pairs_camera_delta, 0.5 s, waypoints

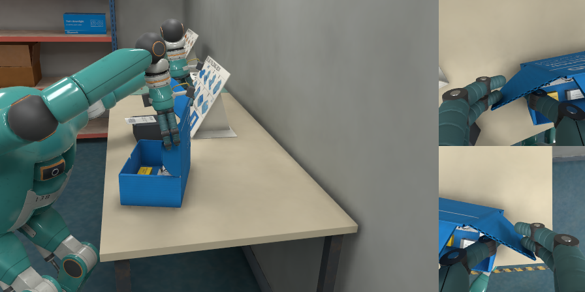R -122 -14 1016, 16 91 39, 21 36 -91, 15, tips 0 -17 144, 12 11 144, -12 19 146. L -111 -142 1322, 15 93 33, -27 36 -89, 20, tips 0 19 145, 12 -16 146, -12 -20 146. Base. Camera 591, 3 -92 -38

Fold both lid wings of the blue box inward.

R: position x=-28 y=-6 z=+22 rotation rx=+13.3 ry=+41.0 rz=+9.1 grip=-10 thumb thumb_x=+0 thumb_y=+3 thumb_z=-1 index index_x=+0 index_y=+4 index_z=+1 middle middle_x=+0 middle_y=-4 middle_z=-1 | L: position x=-29 y=+11 z=-19 rotation rx=-13.3 ry=-36.1 rz=-20.4 grip=-18 thumb thumb_x=+0 thumb_y=-7 thumb_z=-2 index index_x=+0 index_y=+3 index_z=-1 middle middle_x=+0 middle_y=+7 middle_z=-2 | base forward=+0 left=+0 turn_left=+0.0
